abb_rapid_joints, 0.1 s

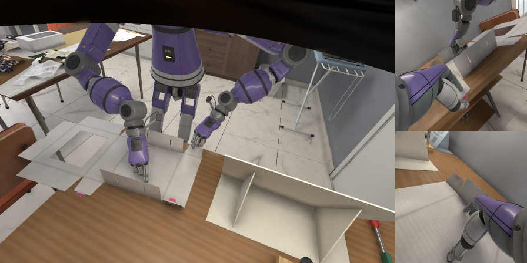R joints 63 19 -80 89 21 -57 60, 466 59 10, -4 9 -100, 93 35 -1, 74, tips 14 -13 122, 15 107 123, 6 43 75, -10 40 66. L joints 47 77 -93 126 -33 -29 100, 281 205 14, 10 -18 -98, -90 40 -16, 14, tips 15 -26 125, 15 -67 125, 6 -44 74, -10 -40 66. Torso joints 493. Base. Camera 874 281 607, -75 -10 -66, -21 97 10
T_ROB_R: MoveAbsJ [63.1,18.8,-80.2,89.2,20.6,-57.4,59.8], vmax, fine, tool0;
T_ROB_R: g_MoveTo 73.9;
T_ROB_R: Set_thumb [14.4,-13.4,121.6];
T_ROB_R: Set_index [15.3,107.5,122.9];
T_ROB_R: Set_middle [5.8,43.5,74.7];
T_ROB_R: Set_ring [-10.2,39.9,66.4];
T_ROB_L: MoveAbsJ [46.5,77.4,-93.3,125.7,-32.6,-29.2,100.2], vmax, fine, tool0;
T_ROB_L: g_MoveTo 14.3;
T_ROB_L: Set_thumb [15.2,-26.1,124.8];
T_ROB_L: Set_index [15.3,-67.1,125.4];
T_ROB_L: Set_middle [6.1,-43.6,74.1];
T_ROB_L: Set_ring [-9.8,-40.4,66.0];
Set_torso [492.8];
Set_base [0.0,0.0,0.0];

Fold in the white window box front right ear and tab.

T_ROB_R: MoveAbsJ [61.7,18.6,-80.6,87.6,18.2,-55.5,60.8], vmax, fine, tool0;
T_ROB_R: g_MoveTo 58.7;
T_ROB_R: Set_thumb [19.3,-8.2,123.3];
T_ROB_R: Set_index [16.3,110.7,120.9];
T_ROB_R: Set_middle [5.8,43.5,74.6];
T_ROB_R: Set_ring [-10.2,39.9,66.3];
T_ROB_L: MoveAbsJ [49.4,76.9,-94.3,125.7,-26.0,-29.2,95.1], vmax, fine, tool0;
T_ROB_L: g_MoveTo 14.1;
T_ROB_L: Set_thumb [15.2,-25.2,124.8];
T_ROB_L: Set_index [15.1,-67.1,125.4];
T_ROB_L: Set_middle [6.0,-43.6,74.1];
T_ROB_L: Set_ring [-9.8,-40.4,66.1];
Set_torso [491.9];
Set_base [0.2,0.0,0.0];
